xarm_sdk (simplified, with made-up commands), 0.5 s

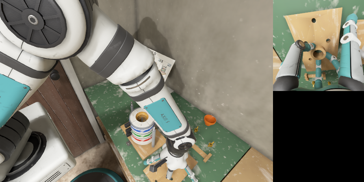R 436 -303 27, 0 0 -100, 92 38 0, 40, tips 0 -26 146, 103 -33 138, 16 22 147, -17 24 147, -107 -35 134. Base. Camera 207 -376 645, 50 56 -66, 71 -70 -6
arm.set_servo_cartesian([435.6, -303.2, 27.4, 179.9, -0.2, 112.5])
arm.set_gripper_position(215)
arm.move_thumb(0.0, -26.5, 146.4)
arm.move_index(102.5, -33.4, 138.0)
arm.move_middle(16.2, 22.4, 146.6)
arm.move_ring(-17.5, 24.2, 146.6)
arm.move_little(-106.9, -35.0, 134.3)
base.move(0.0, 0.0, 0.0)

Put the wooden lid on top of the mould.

arm.set_servo_cartesian([435.7, -304.1, 71.6, 179.9, -0.3, 112.4])
arm.set_gripper_position(137)
arm.move_thumb(0.0, -10.2, 138.0)
arm.move_index(100.5, -32.4, 139.0)
arm.move_middle(8.2, 10.4, 140.0)
arm.move_ring(-8.0, 11.0, 139.1)
arm.move_little(-97.8, -31.9, 140.9)
